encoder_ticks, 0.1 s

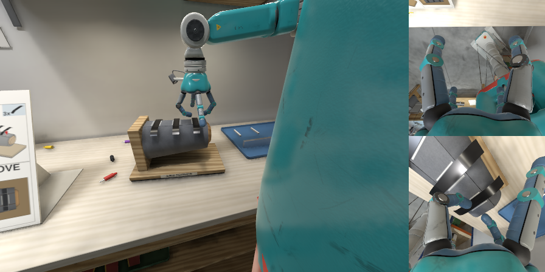R joints 37 90 -43 118 -90 81 -5, 359 -432 1031, 0 0 -100, -74 -68 0, 28, tips 0 -21 111, 96 0 109, 0 20 110, -96 0 109. L joints 117 24 -72 85 -63 94 -2, 351 -49 1260, 0 0 -100, 0 -100 0, 126, tips 0 73 123, 73 0 123, 0 -73 123, -73 0 123. Torso joints 554. Base. Head -59 27. Camera 123 -79 1178, 45 -77 -45, -86 -51 0
2469,3076,1556,3389,1019,2970,1991,28,0,-21,111,96,0,109,0,20,110,-96,0,109,3374,2316,1228,3019,1329,3113,2029,126,0,73,123,73,0,123,0,-73,123,-73,0,123,554,0,0,2048,1371,2355

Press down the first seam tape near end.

2455,3108,1565,3401,1037,2957,1851,29,0,-21,111,97,0,108,0,21,111,-97,0,109,3374,2316,1228,3019,1329,3113,2029,126,0,73,123,73,0,123,0,-73,123,-73,0,123,554,0,0,2048,1371,2355
